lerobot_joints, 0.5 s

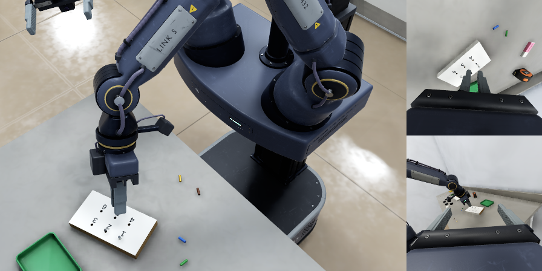R joints 39 10 0 120 71 80 51, 410 -235 227, 53 84 -7, 82 -53 -20, 110. L joints -55 49 -46 95 -11 39 6, 536 107 76, 34 26 -90, 30 88 37, 15. Torso joints 482. Camera 681 494 777, -41 -45 -79, -74 67 0
{"right_j1.pos": 38.8, "right_j2.pos": 9.7, "right_j3.pos": -0.3, "right_j4.pos": 120.2, "right_j5.pos": 71.1, "right_j6.pos": 80.1, "right_j7.pos": 50.9, "right_grip.pos": 100, "left_j1.pos": -54.8, "left_j2.pos": 49.4, "left_j3.pos": -46.3, "left_j4.pos": 95.5, "left_j5.pos": -11.0, "left_j6.pos": 39.1, "left_j7.pos": 6.0, "left_grip.pos": 13, "t1.pos": 482.1}

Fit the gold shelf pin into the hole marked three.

{"right_j1.pos": 38.8, "right_j2.pos": 9.7, "right_j3.pos": -0.3, "right_j4.pos": 120.2, "right_j5.pos": 71.1, "right_j6.pos": 80.1, "right_j7.pos": 50.9, "right_grip.pos": 100, "left_j1.pos": -60.0, "left_j2.pos": 49.0, "left_j3.pos": -45.5, "left_j4.pos": 98.1, "left_j5.pos": -19.9, "left_j6.pos": 46.7, "left_j7.pos": -4.0, "left_grip.pos": 16, "t1.pos": 482.1}
